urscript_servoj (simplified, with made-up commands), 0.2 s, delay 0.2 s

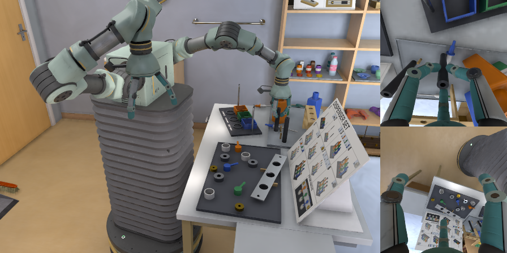R joints 169 73 -126 113 -130 165 57, 279 -419 1175, 0 0 -100, 0 100 0, 142, tips 0 -82 147, 71 41 147, -71 41 147. L joints 116 -19 145 76 31 67 84, 590 222 898, 0 0 -100, -71 71 0, 14, tips 0 14 146, 13 -7 146, -13 -8 146. Torso joints 315. Base. Camera 726 -1138 1537, -35 81 -47, 92 38 -2
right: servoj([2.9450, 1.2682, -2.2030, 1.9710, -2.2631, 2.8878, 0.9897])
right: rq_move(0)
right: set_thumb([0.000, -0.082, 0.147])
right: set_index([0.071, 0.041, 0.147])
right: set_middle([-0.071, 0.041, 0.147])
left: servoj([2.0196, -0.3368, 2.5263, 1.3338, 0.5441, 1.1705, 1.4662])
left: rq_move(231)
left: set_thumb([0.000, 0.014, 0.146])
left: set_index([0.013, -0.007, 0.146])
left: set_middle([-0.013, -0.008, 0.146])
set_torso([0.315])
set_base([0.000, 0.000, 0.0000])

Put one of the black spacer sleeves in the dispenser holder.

right: servoj([2.9473, 1.2685, -2.2042, 1.9719, -2.2635, 2.8890, 0.9891])
left: servoj([2.0786, -0.3374, 2.5222, 1.3874, 0.5273, 1.1913, 1.4294])
left: rq_move(255)
left: set_thumb([0.000, 0.004, 0.142])
left: set_index([0.000, -0.001, 0.139])
left: set_middle([0.000, 0.000, 0.139])
set_base([0.000, 0.000, 0.0002])
